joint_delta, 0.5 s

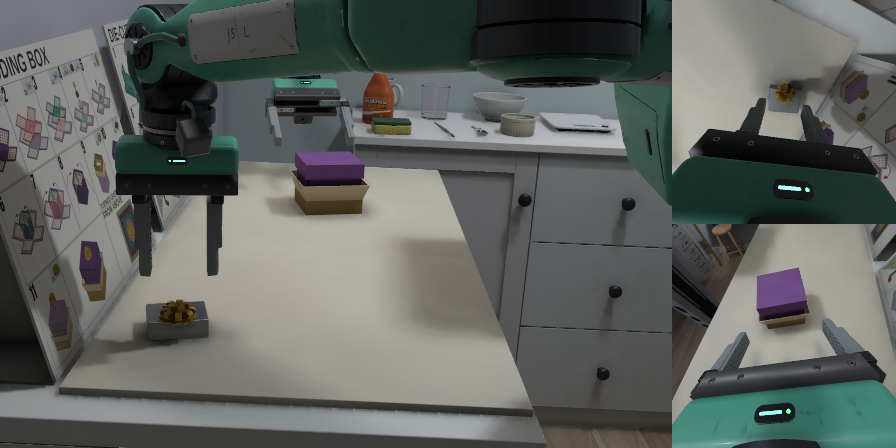R joints 71 54 -77 81 -43 83 -91, 591 -256 935, -30 79 -54, 94 35 0, 110. L joints 101 52 -108 91 96 -80 -37, 633 347 926, 0 -1 -100, 96 26 0, 53. Torso joints 595. Camera 398 1105 1213, 10 -95 -30, -99 -12 4

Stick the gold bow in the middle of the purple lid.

R500500500499500501500500 L495502494496495509494500
